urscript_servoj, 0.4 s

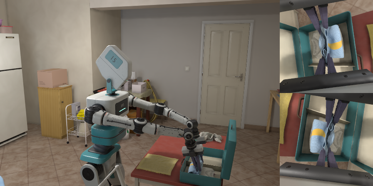R joints 79 -9 -84 13 85 -63 -72, 702 -36 87, 28 18 -94, 96 2 28, 9. L joints 80 4 -89 32 85 -62 -61, 701 74 88, 30 -16 -94, -95 -2 -30, 8. Torso joints 388. Base. Camera 880 -1538 895, -36 91 -21, 93 36 0
servoj([1.3874, -0.1547, -1.4726, 0.2199, 1.4822, -1.0940, -1.2644]) # right
rq_move(238) # right
servoj([1.3932, 0.0636, -1.5601, 0.5597, 1.4774, -1.0759, -1.0732]) # left
rq_move(239) # left
set_torso([0.388])
set_base([0.000, 0.000, 0.0000])

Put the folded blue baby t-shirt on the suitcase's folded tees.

servoj([1.3666, -0.1611, -1.4790, 0.2127, 1.4623, -1.0347, -1.2656]) # right
rq_move(244) # right
servoj([1.3723, 0.0599, -1.5649, 0.5519, 1.4548, -1.0260, -1.0745]) # left
rq_move(242) # left
